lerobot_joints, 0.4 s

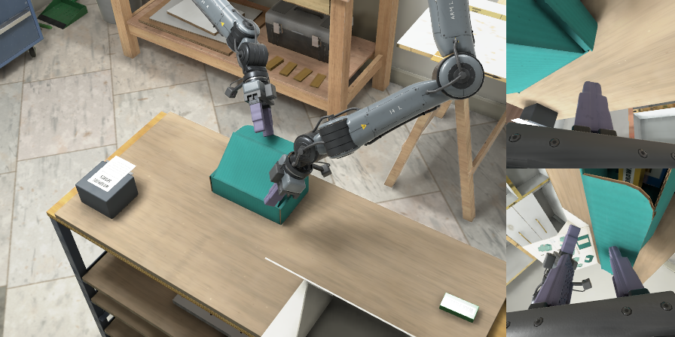R joints 16 42 -90 109 29 -23 -35, 326 -15 199, 61 59 -53, -64 -2 -77, 48. L joints 29 36 -63 85 -36 -26 53, 473 110 135, 30 -40 -87, 74 67 -5, 0. Torso joints 755. Base. Camera 1332 778 1380, -53 -45 -72, -59 80 -6
{"right_j1.pos": 16.4, "right_j2.pos": 42.1, "right_j3.pos": -90.1, "right_j4.pos": 109.4, "right_j5.pos": 28.6, "right_j6.pos": -23.3, "right_j7.pos": -34.8, "right_grip.pos": 51, "left_j1.pos": 29.0, "left_j2.pos": 35.5, "left_j3.pos": -62.7, "left_j4.pos": 84.9, "left_j5.pos": -36.5, "left_j6.pos": -26.3, "left_j7.pos": 53.2, "left_grip.pos": 0, "t1.pos": 755.5, "forward.pos": 0.0, "left.pos": 0.0, "turn_left.pos": 0.0}

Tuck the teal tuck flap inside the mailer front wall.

{"right_j1.pos": 16.4, "right_j2.pos": 42.1, "right_j3.pos": -90.1, "right_j4.pos": 109.4, "right_j5.pos": 28.5, "right_j6.pos": -23.3, "right_j7.pos": -34.8, "right_grip.pos": 51, "left_j1.pos": 36.4, "left_j2.pos": 19.9, "left_j3.pos": -66.2, "left_j4.pos": 63.2, "left_j5.pos": -44.0, "left_j6.pos": -20.9, "left_j7.pos": 47.1, "left_grip.pos": 0, "t1.pos": 755.5, "forward.pos": 0.0, "left.pos": 0.0, "turn_left.pos": 0.0}
